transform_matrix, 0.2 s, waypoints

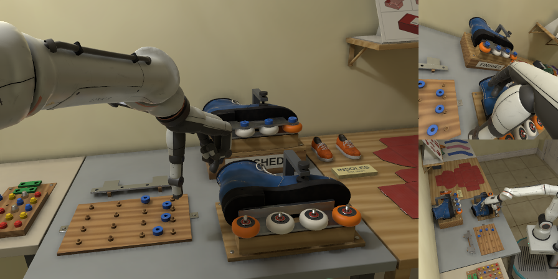R 561 -61 150, 6 -1 -100, 93 -37 6, 107, tips 24 -1 178, 28 141 179, 7 113 174, -14 57 94, -30 56 84. Base. Camera -110 -239 516, 90 20 -38, 19 -98 -5
matrix: 0.370 0.927 0.063 0.561 0.929 -0.371 -0.007 -0.061 0.017 0.061 -0.998 0.150; gripper: 0.107; thumb: 0.024 -0.001 0.178; index: 0.028 0.141 0.179; middle: 0.007 0.113 0.174; ring: -0.014 0.057 0.094; little: -0.030 0.056 0.084
base: 0.000 0.000 0.000

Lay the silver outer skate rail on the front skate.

matrix: 0.371 0.927 0.063 0.561 0.929 -0.371 -0.008 -0.061 0.016 0.061 -0.998 0.150; gripper: 0.136; thumb: 0.021 -0.015 0.175; index: 0.034 0.148 0.177; middle: 0.009 0.148 0.178; ring: -0.014 0.057 0.093
